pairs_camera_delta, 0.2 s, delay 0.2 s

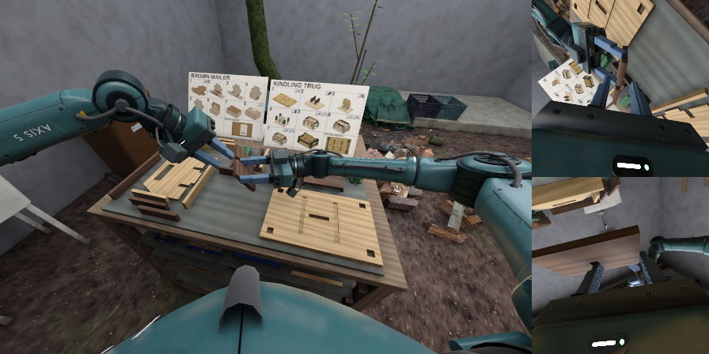R -58 -18 477, -100 7 -6, 10 66 -74, 63. L -105 -44 426, 53 37 76, -82 47 34, 34. Base. Head -6 43. Camera 491, 0 -73 -68

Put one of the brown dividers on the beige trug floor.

R: position x=+0 y=+0 z=+0 grip=-9 | L: position x=+7 y=+9 z=+13 rotation rx=-1.0 ry=-0.1 rz=-1.4
